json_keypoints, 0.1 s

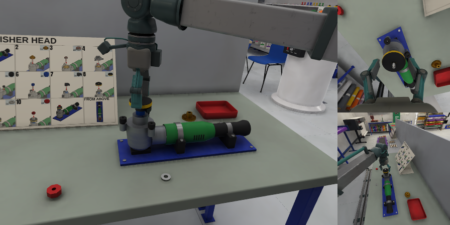R 762 -562 166, 0 0 -100, -37 -93 0, 72. Base. Camera 846 -4 403, -25 -86 -44, -97 25 7
{"arm": {"points": [761.9, -561.9, 285.6, 779.2, -519.6, 165.5, 744.9, -604.7, 165.7]}, "base": [0.0, 0.0, 0.000]}

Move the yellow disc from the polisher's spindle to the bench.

{"arm": {"points": [761.9, -561.8, 281.6, 779.3, -519.6, 161.5, 745.0, -604.6, 161.6]}, "base": [-0.2, 0.0, 0.000]}
